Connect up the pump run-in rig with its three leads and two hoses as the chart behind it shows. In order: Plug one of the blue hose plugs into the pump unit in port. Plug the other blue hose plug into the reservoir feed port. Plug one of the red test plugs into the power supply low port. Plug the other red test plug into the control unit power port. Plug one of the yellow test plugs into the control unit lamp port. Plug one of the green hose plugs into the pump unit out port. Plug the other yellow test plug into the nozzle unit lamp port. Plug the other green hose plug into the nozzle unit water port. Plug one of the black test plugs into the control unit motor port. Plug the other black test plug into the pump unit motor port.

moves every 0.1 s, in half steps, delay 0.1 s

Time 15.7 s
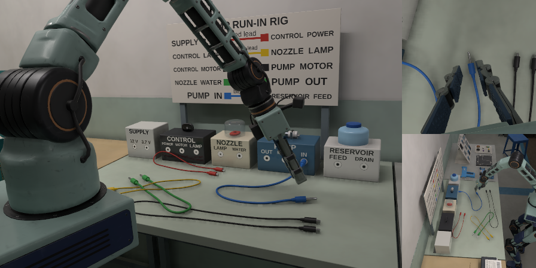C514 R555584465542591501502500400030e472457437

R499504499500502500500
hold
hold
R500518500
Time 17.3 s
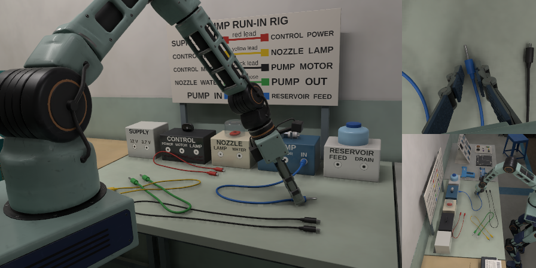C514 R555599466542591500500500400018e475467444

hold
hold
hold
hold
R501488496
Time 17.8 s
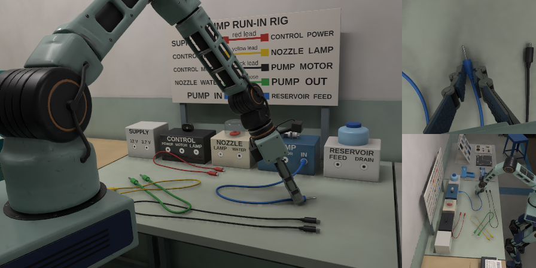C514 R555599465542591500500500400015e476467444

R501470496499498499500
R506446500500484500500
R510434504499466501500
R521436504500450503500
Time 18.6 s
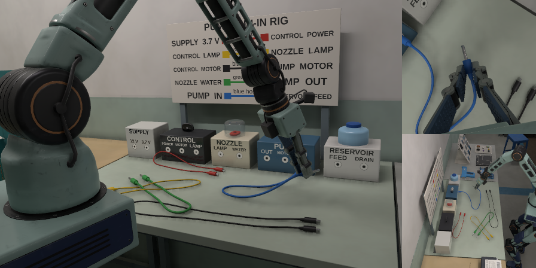C514 R562581466537591518546499411015e487453419

R554516523503430503500e606554405
R545528526503440500500e595566425
R535530527503454500500e575566451
R524528524503472500500e548552477
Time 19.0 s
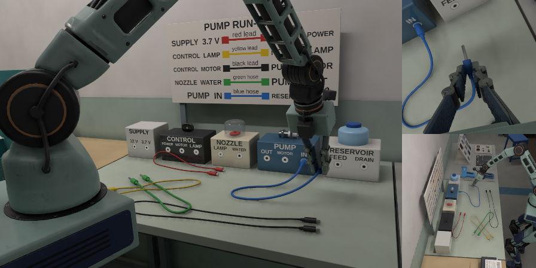C514 R573582470523591533583499444014e508462401

R517524517501488501500
R507514510
hold
R500500500
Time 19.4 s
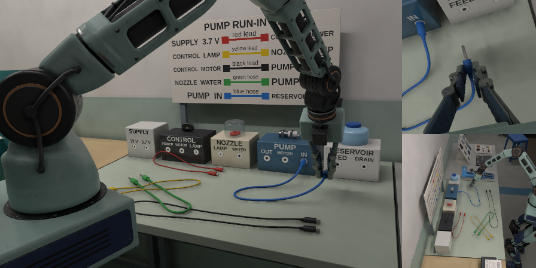C514 R577587474518591537589501455014e515470398

hold
R501500501
R511502511501500499500
R524502524
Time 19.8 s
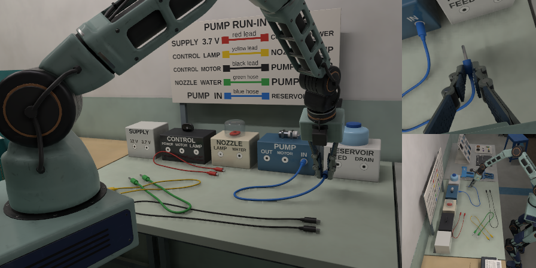C514 R577587474518591537589500455014e515470398

R535506533
R541506535
R537504534500500497500
R528502531
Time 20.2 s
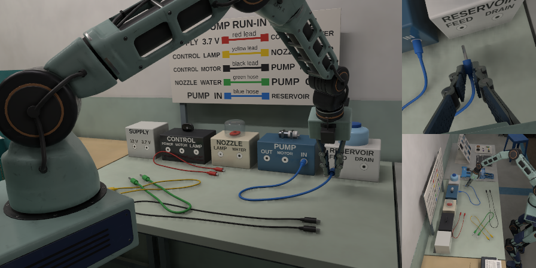C514 R585588481518591537589500455014e518477403

R518502524
R513500518
R510500516
R508500517
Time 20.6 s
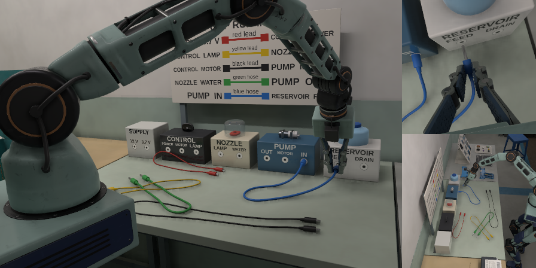C514 R589588486519591537589499455014e519482407

R507500518
R508500520
R511498520
R511498523501502499500
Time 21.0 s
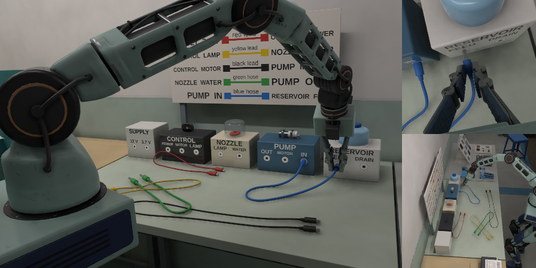C514 R590588490519591537590500455015e519486410

R514498528
R517498531
R517496531
R518496535
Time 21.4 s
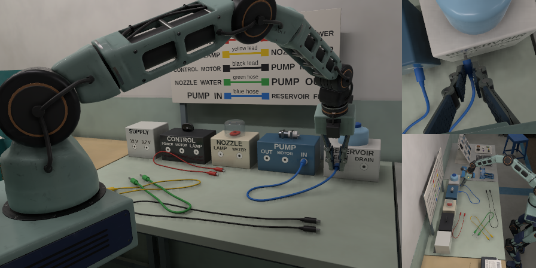C514 R592589493518592536589500455015e520489414

R514496525
hold
hold
R506496508
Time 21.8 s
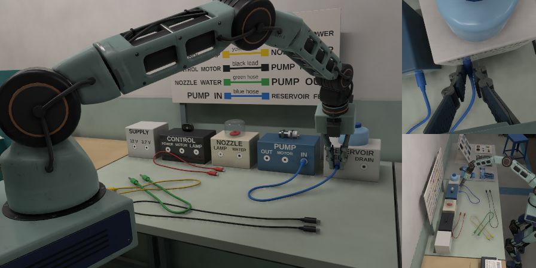C514 R593589495518592535589500455015e520492416

R501496499
R500496497
hold
hold
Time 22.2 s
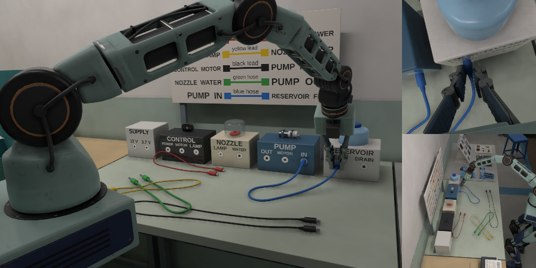C514 R592589494520591537589499455015e520490414

R501496499500500500515
hold
R501496499
R499500499
R497500500
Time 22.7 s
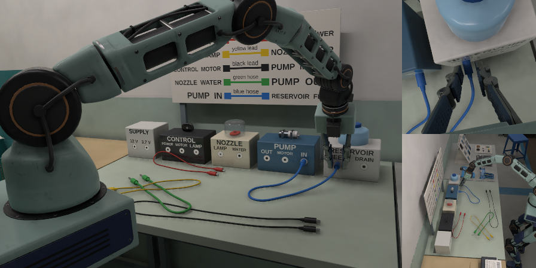C514 R593588494520591537589499455030e520490414

R496490496
R490476493
R472456489500502500500
R448444487500508500500
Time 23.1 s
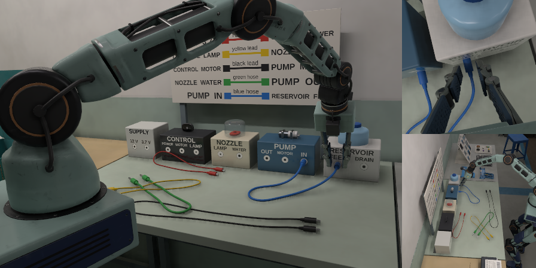C514 R592586493520591537589499455030e519487413

R424448497497526503500
R407462511494544506497
R402476527493556504500
R407486534493562504500
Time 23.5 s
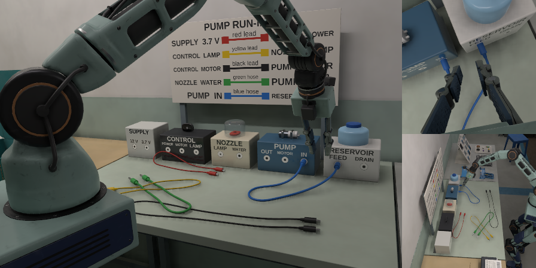C514 R576575493524591532579500439029e506468416

R414494541494562506500
R415498548496562507500
R414502552496562507500
R416508552496562507500
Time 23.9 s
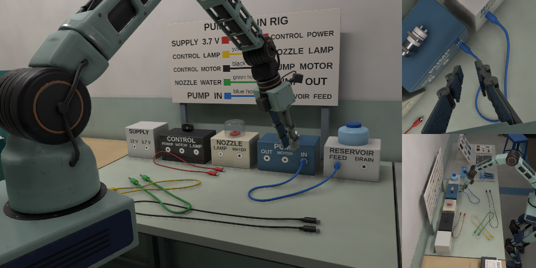C514 R557573501531594516544501410027e485462434

R416512552497562506500
R415514554499564507500
R416518552501562507500
R418522551501560507500
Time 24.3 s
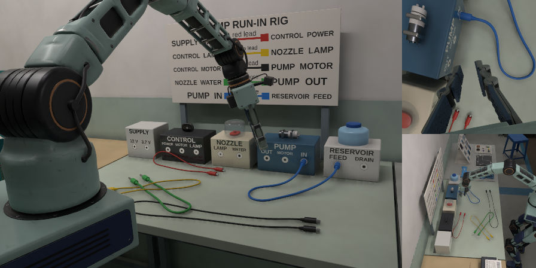C514 R538576513529596500498500400027e472470449

R419526549501560507500
R424528545503556506500
R429530539504542504500
R442528530503526503500
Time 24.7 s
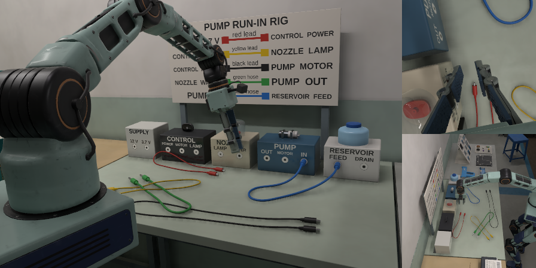C514 R520581523521597489455500411027e465484459

R458522520501512501500
R476514513501504501500
R490506507
R499502501
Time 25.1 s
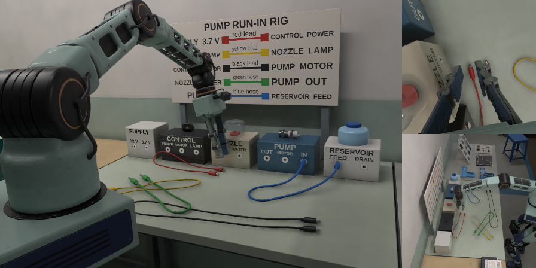C514 R511586528519597487444500417027e462489462

hold
hold
R490514507500500500493
R480530514
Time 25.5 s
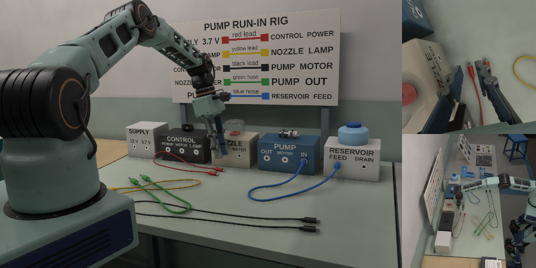C514 R510586528518598488444500417027e462489462

R480548514500498500500
R490554510
R496548504
R499530501
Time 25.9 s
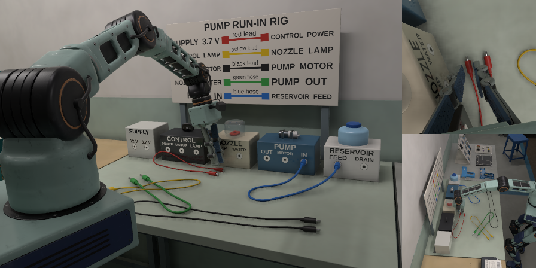C514 R507595531518598488445500417020e461496464

R499512501
hold
R500502500500500500490
R500502500500500500490
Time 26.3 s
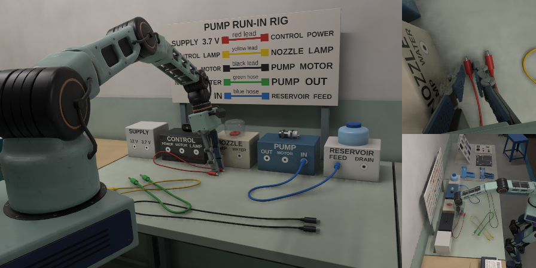C514 R507599531519598488445500417020e461498465

R500502500500500500490
R500500500500500500487
hold
hold
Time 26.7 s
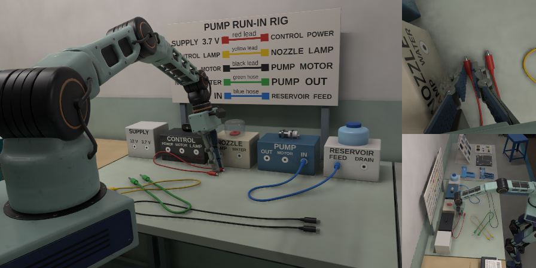C514 R507599531519598488445500417012e461498465

hold
hold
R501500499
R504500499 B499502500
R510500496 B499505500
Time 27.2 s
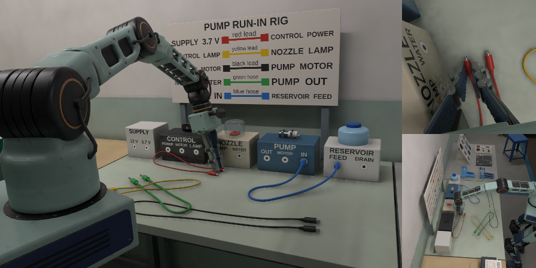C514 R507599531519598488445500417012e461498465

R513500493 B498507500
R517500492 B497509500
R520500489 B496511500
R524500487 B496513500
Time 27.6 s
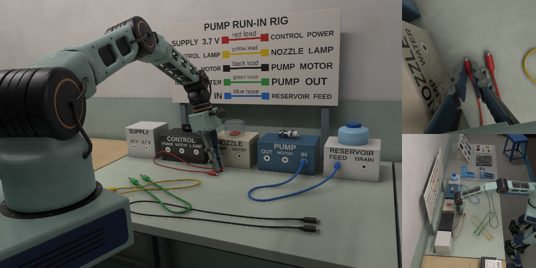C514 R507599531518598488445500417012e460498465

R524500487 B496514500
R527500487 B496514500
R527500487 B496514500
R528500486 B496514500
